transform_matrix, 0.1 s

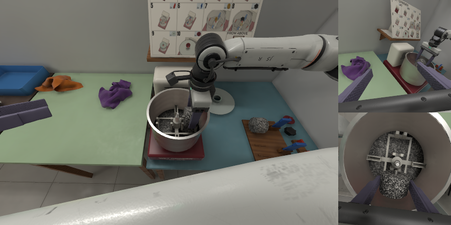R 384 -149 192, 1 1 -100, 98 -20 0, 79. L 389 276 345, 51 -79 -34, -66 -62 42, 128. Base. Camera 141 -14 593, 56 -11 -82, -19 -98 0
right matrix: 0.198 0.980 0.006 0.384 0.980 -0.198 0.010 -0.149 0.011 0.004 -1.000 0.192; gripper: 0.079
left matrix: 0.544 -0.664 0.512 0.389 -0.010 -0.616 -0.787 0.276 0.839 0.423 -0.342 0.345; gripper: 0.128
base: 0.000 0.000 0.000

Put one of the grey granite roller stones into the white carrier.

right matrix: 0.197 0.980 0.006 0.383 0.980 -0.197 0.009 -0.149 0.010 0.004 -1.000 0.179; gripper: 0.069
left matrix: 0.544 -0.664 0.513 0.388 -0.010 -0.616 -0.788 0.276 0.839 0.423 -0.342 0.345
